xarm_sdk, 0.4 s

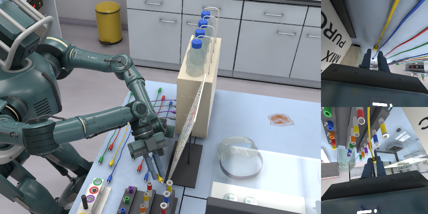R 595 -233 178, 47 -54 -70, 76 65 1, 12. L 541 118 30, 1 72 -70, -100 1 0, 20. Base. Camera 766 -942 1048, -17 75 -64, 98 22 0
right.set_servo_cartesian([595.3, -232.9, 177.8, 179.3, 45.3, 129.9])
right.set_gripper_position(94)
left.set_servo_cartesian([540.8, 118.1, 30.0, 179.7, 45.7, -91.1])
left.set_gripper_position(152)
base.move(0.0, 0.0, 0.0)

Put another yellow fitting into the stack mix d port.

right.set_servo_cartesian([595.2, -233.0, 178.0, 179.3, 45.3, 129.8])
right.set_gripper_position(3)
left.set_servo_cartesian([545.9, 115.2, 16.3, 179.8, 45.7, -90.9])
base.move(0.0, 0.1, 0.0)
